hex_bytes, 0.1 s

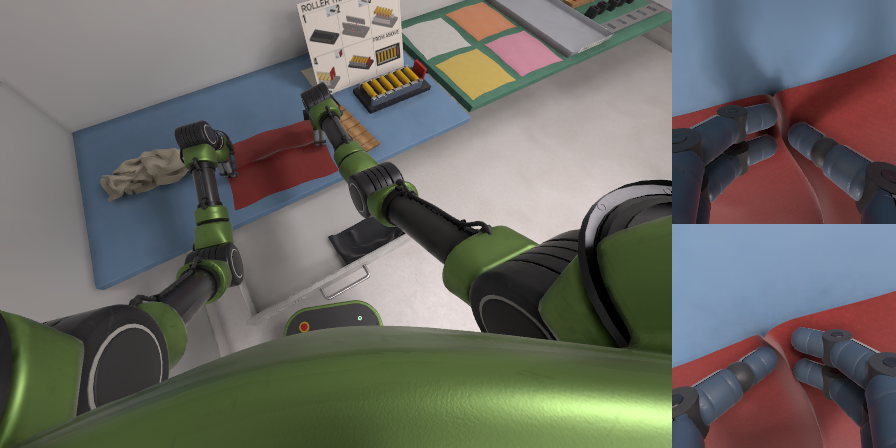R -62 728 670, 0 100 -2, 14 -2 -99, 9, tips 0 -13 143, 12 14 145, -12 13 145. L -362 728 532, 0 100 -3, -3 3 100, 7, tips 0 12 144, 12 -13 146, -12 -12 146. Base. Head -9 66. Camera 1544, 0 91 41, 100 0 0

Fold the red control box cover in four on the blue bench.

800800800800800800FF58008457CD8007CC7DD8007C87DD800800800800800800FFF80080080080080C7FB80080E805800800800800800
